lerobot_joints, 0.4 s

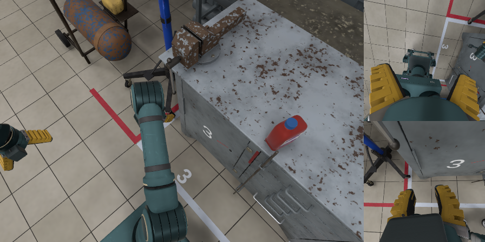R joints 25 56 -8 104 68 -45 -22, 484 -495 702, 9 -64 -76, -99 -13 0, 41. L joints -32 23 2 96 -18 74 41, 465 -11 1131, 0 0 -100, 0 -100 0, 87. Torso joints 56. Camera -13 -226 1772, 35 -25 -90, -67 -75 -5
{"right_j1.pos": 25.1, "right_j2.pos": 55.7, "right_j3.pos": -7.9, "right_j4.pos": 103.6, "right_j5.pos": 68.0, "right_j6.pos": -44.6, "right_j7.pos": -22.2, "right_grip.pos": 47, "left_j1.pos": -32.4, "left_j2.pos": 22.8, "left_j3.pos": 2.2, "left_j4.pos": 95.8, "left_j5.pos": -18.0, "left_j6.pos": 73.8, "left_j7.pos": 41.5, "left_grip.pos": 100, "t1.pos": 56.0}

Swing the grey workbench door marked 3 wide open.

{"right_j1.pos": 23.8, "right_j2.pos": 61.6, "right_j3.pos": -6.3, "right_j4.pos": 96.1, "right_j5.pos": 77.6, "right_j6.pos": -48.6, "right_j7.pos": -24.0, "right_grip.pos": 46, "left_j1.pos": -32.4, "left_j2.pos": 22.8, "left_j3.pos": 2.2, "left_j4.pos": 95.8, "left_j5.pos": -18.0, "left_j6.pos": 73.9, "left_j7.pos": 41.5, "left_grip.pos": 100, "t1.pos": 55.8}
